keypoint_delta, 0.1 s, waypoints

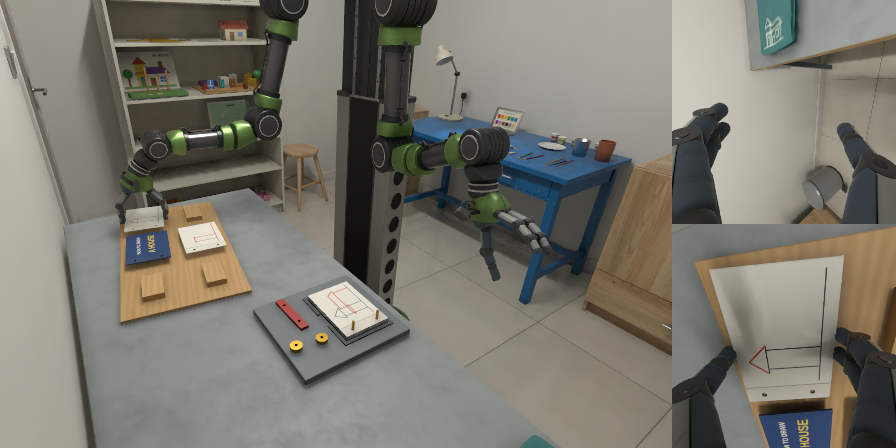R -588 576 1137, 0 100 0, 92 0 38, 106, tips 0 -62 146, 12 61 147, -12 61 147. L 357 412 661, 32 58 -75, -23 81 53, 120, tips 0 69 146, 12 -68 147, -12 -68 147. Base. Camera 611, 1 46 89, 100 -2 0

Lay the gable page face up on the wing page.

R499485500515500507488500493t500508501i500494500m500493501 L500500500501500500500501499t500500500i500500500m500500500 B500500500
